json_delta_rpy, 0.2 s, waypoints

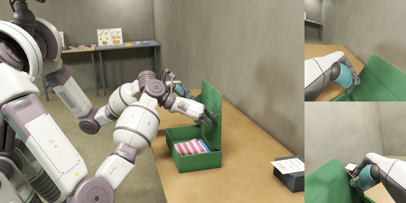R 734 -121 228, 72 27 -64, 38 -92 4, 0, tips 28 50 153, 28 71 156, 9 55 79. L 731 107 226, 72 -26 -64, -38 -92 -4, 0, tips 26 -51 153, 24 -73 155, 9 -55 79. Base. Camera 385 -996 666, 13 93 -36, 99 -16 -5

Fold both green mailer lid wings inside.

{"right": {"position": {"x": -19.8, "y": 3.1, "z": -20.0}, "rotation": {"roll": -1.0, "pitch": -6.7, "yaw": 2.0}, "grip": 0.01, "thumb": {"thumb_x": 0.0, "thumb_y": 20.0, "thumb_z": -8.0}, "index": {"index_x": 1.0, "index_y": -28.0, "index_z": -12.0}, "middle": {"middle_x": 0.0, "middle_y": 0.1, "middle_z": 0.0}}, "left": {"position": {"x": -21.3, "y": -6.8, "z": -20.0}, "rotation": {"roll": 0.9, "pitch": -7.3, "yaw": -2.2}, "thumb": {"thumb_x": -2.6, "thumb_y": -18.8, "thumb_z": -7.9}, "index": {"index_x": 4.8, "index_y": 25.6, "index_z": -10.0}, "middle": {"middle_x": 0.0, "middle_y": 0.0, "middle_z": -0.1}}, "base": {"forward": -0.1, "left": -0.1, "turn_left": 0.0}}
